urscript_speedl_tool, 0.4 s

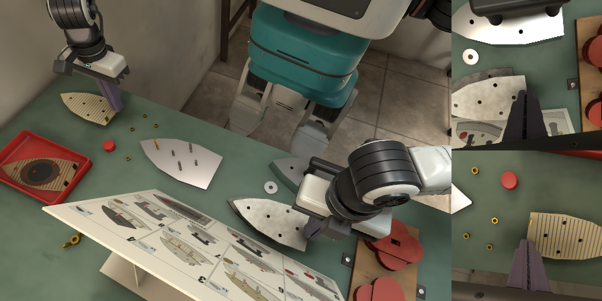R -266 550 466, 0 100 0, -92 0 40, 1. L 187 524 135, 0 100 0, 92 0 -40, 2. Base. Camera 580, 3 86 52, 100 -4 0

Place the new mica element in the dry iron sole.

speedl(in_tool([0.007, -0.051, -0.068, 0.00, 0.00, 0.00]), a=5) # right
rq_move(255) # right
speedl(in_tool([0.000, 0.000, 0.000, 0.00, 0.00, 0.00]), a=5) # left
rq_move(255) # left
set_base([0.000, 0.000, 0.000])
